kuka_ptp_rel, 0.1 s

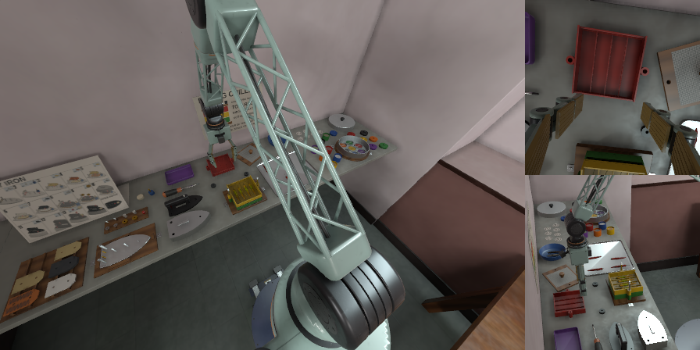R joints -2 50 99 0 32 3, 831 21 103, -2 0 -100, -2 -100 0, 109. Torso joints 252. Base. Head -28 49. Camera 49 174 838, 58 -31 -75, -47 -88 0

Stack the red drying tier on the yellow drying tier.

PTP_REL {A1 -0.05, A2 1.55, A3 -3.49, A4 0.34, A5 1.88, A6 0.15}
GRIP(149.4)
